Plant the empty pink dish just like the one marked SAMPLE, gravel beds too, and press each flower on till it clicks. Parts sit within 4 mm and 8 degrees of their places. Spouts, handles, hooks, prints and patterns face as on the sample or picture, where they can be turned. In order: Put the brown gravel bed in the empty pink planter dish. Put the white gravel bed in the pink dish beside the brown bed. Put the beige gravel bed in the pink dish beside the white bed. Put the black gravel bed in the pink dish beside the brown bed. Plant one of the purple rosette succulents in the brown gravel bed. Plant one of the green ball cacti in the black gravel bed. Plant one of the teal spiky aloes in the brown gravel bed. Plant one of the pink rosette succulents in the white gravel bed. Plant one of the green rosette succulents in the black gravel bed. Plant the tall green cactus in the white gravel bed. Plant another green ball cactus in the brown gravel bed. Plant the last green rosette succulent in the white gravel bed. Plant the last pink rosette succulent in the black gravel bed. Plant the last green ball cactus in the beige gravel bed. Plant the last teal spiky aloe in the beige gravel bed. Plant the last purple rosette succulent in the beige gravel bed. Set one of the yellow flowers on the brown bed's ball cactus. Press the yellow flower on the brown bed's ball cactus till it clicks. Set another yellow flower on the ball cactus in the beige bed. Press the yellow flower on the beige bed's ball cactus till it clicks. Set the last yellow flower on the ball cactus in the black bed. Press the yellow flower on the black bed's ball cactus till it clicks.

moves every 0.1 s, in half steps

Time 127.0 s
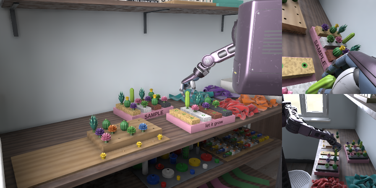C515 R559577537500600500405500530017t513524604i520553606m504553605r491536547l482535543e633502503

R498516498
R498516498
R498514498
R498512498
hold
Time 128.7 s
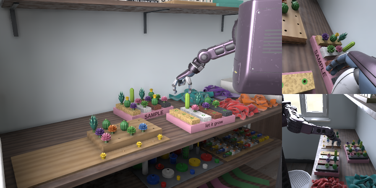C515 R549571530500600500405500530056t512505605i520574606m505574605r491535552l481533548e630501505

R404508433500496500500l501500501
R406508434r500500502l501500501
R408508434500498500500
R408508432500498500500l500500501
R408510432500496500500
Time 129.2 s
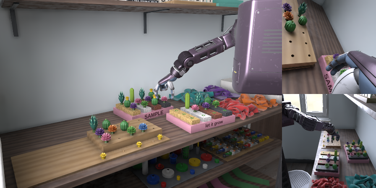C515 R525573513500600500404500527056t512505605i520574605m505574605r491534555l482533550e609502515

R408510434r500499501
R408508434500498502500
R408508434500496502500
R408508434e383496497
R410512434500498500500
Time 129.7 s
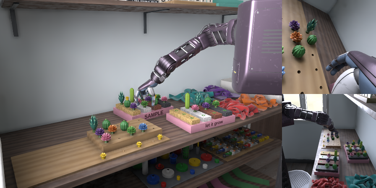C515 R501575496500600500403500524056t512505605i520574605m505574605r491533556l482533550e579502517

R410514434500498500500
R417522440500498500500
R426526445
R446534459500498500500
R468534474
